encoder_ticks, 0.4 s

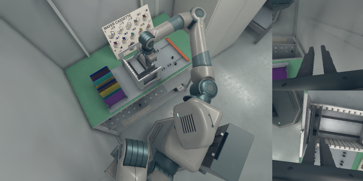R joints 110 60 -90 128 -71 97 4, 448 -292 1079, 0 0 -100, 91 -42 0, 12. L joints 12 141 52 136 -36 95 -124, 248 286 1304, 24 37 -90, 6 92 39, 20. Torso joints 685. Base. Camera 147 148 1948, 29 -25 -92, -83 -54 -12
3300,2725,1026,3502,1239,3156,2097,12,2183,3656,2639,3596,1644,3133,642,20,685,0,0,2048

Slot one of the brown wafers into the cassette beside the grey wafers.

3326,2581,1031,3374,1270,3166,2117,12,2183,3656,2639,3596,1643,3133,642,20,685,0,0,2048
